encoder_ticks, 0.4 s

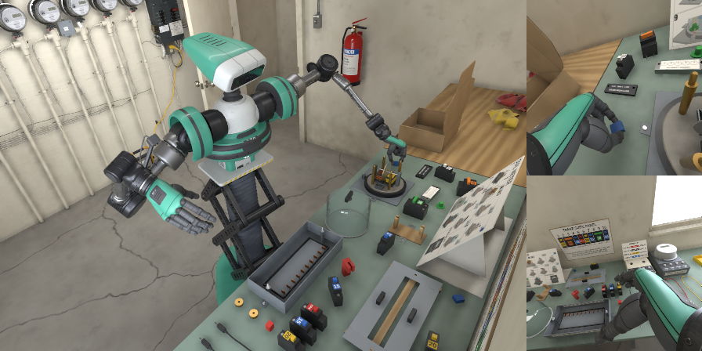R joints 12 62 36 110 -85 88 -140, 422 -375 372, 12 70 -71, 98 -18 -1, 96, tips 15 -12 123, 21 106 124, 4 106 125, -13 107 122, -28 104 102. L joints 28 105 -62 101 50 -28 91, 382 603 40, 14 -11 -98, -62 -78 0, 7, tips 15 -30 124, 16 -60 125, 6 -44 63, -10 -42 57, -21 -40 52. Torso joints 304. Base. Camera 1066 -623 912, -68 47 -57, 62 78 -9
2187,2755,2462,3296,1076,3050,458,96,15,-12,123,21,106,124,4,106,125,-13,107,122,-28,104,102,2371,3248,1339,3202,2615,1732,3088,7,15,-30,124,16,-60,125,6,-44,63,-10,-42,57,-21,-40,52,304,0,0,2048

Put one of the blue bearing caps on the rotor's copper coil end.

2187,2755,2462,3296,1076,3050,457,96,15,-12,123,21,106,124,4,106,125,-13,107,122,-28,104,102,2372,3376,1435,3307,2832,1721,2884,0,17,-45,120,18,-46,121,6,-45,63,-11,-42,56,-21,-41,51,304,0,0,2048
